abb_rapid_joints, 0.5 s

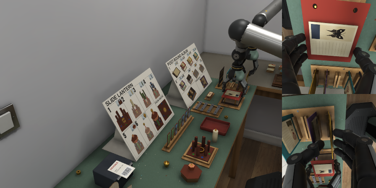R joints 126 47 -126 133 -68 12 -9, 402 -229 132, 0 0 -100, -100 0 0, 18, tips 0 -19 145, 23 17 147, 0 17 147, -23 17 147. L joints 107 -2 -116 98 -61 14 10, 439 -66 58, -2 -1 -100, 100 0 -2, 96, tips 0 60 145, 23 -53 146, 0 -53 146, -23 -53 147. Torso joints 708. Base. Camera 214 1349 785, 47 -75 -47, -86 -51 -5
T_ROB_R: MoveAbsJ [125.9,47.1,-125.7,132.9,-68.4,11.9,-9.3], vmax, fine, tool0;
T_ROB_R: g_MoveTo 18.0;
T_ROB_R: Set_thumb [0.0,-18.7,144.8];
T_ROB_R: Set_index [23.0,16.6,146.6];
T_ROB_R: Set_middle [0.0,17.1,146.8];
T_ROB_R: Set_ring [-23.0,16.9,146.7];
T_ROB_L: MoveAbsJ [106.9,-2.1,-115.5,98.5,-61.2,13.7,10.1], vmax, fine, tool0;
T_ROB_L: g_MoveTo 95.6;
T_ROB_L: Set_thumb [0.0,60.2,144.7];
T_ROB_L: Set_index [23.0,-53.0,146.4];
T_ROB_L: Set_middle [0.0,-53.1,146.4];
T_ROB_L: Set_ring [-23.0,-53.4,146.7];
Set_torso [708.0];
Set_base [0.0,0.0,0.0];

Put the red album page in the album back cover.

T_ROB_R: MoveAbsJ [124.4,47.1,-126.2,132.8,-67.7,10.0,-9.4], vmax, fine, tool0;
T_ROB_R: g_MoveTo 17.8;
T_ROB_R: Set_thumb [0.0,-17.8,144.8];
T_ROB_R: Set_index [23.0,16.5,146.7];
T_ROB_R: Set_middle [0.0,17.0,146.9];
T_ROB_R: Set_ring [-23.0,17.0,146.6];
T_ROB_L: MoveAbsJ [104.9,-2.7,-116.8,97.5,-60.3,11.9,9.7], vmax, fine, tool0;
T_ROB_L: g_MoveTo 80.6;
T_ROB_L: Set_thumb [0.0,50.3,145.7];
T_ROB_L: Set_index [23.0,-47.8,146.7];
T_ROB_L: Set_middle [0.0,-46.8,146.8];
T_ROB_L: Set_ring [-23.0,-48.4,147.2];
